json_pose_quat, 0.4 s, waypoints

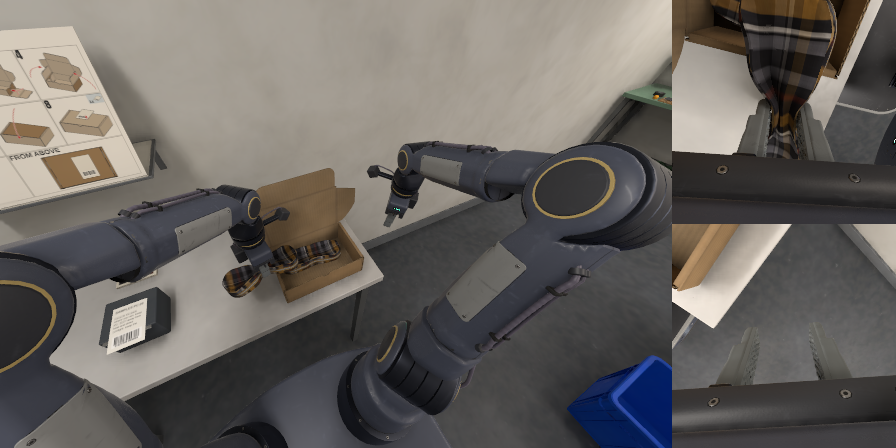R 405 -396 162, 18 1 -98, 69 -71 12, 43. L 414 -9 140, -1 1 -100, -99 -16 0, 23. Base. Camera 43 -36 665, 60 -30 -74, -45 -90 0
{"right": {"position": [0.405, -0.396, 0.162], "rotation": [0.031, 0.921, 0.379, 0.084], "gripper": 0.043}, "left": {"position": [0.414, -0.009, 0.140], "rotation": [0.002, -0.762, 0.648, 0.005], "gripper": 0.023}, "base": [0.000, 0.000, 0.000]}

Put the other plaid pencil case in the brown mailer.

{"left": {"position": [0.411, -0.161, 0.126], "rotation": [-0.001, -0.704, 0.710, 0.000], "gripper": 0.022}}
